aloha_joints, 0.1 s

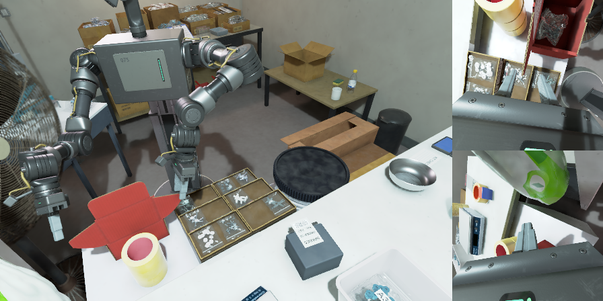R joints 51 1 -1 68 -48 -74 -95, 779 -166 996, 63 19 -75, -36 -79 -50, 0. L joints 102 29 -117 97 -48 -2 -85, 611 165 968, 28 -24 -93, -88 -46 -14, 44. Torso joints 773. Base. Camera 1217 359 1618, -78 -3 -62, 3 100 -8
[1.785, 0.499, -2.047, 1.690, -0.842, -0.026, -1.488, 0.40, 0.891, 0.016, -0.020, 1.187, -0.841, -1.287, -1.663, 0.00, 0.773, 0.000, 0.000, 0.000]

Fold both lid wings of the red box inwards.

[1.758, 0.482, -2.051, 1.659, -0.827, -0.033, -1.502, 0.04, 0.930, 0.057, -0.160, 1.029, -0.712, -1.120, -1.740, 0.00, 0.773, 0.000, 0.000, 0.000]
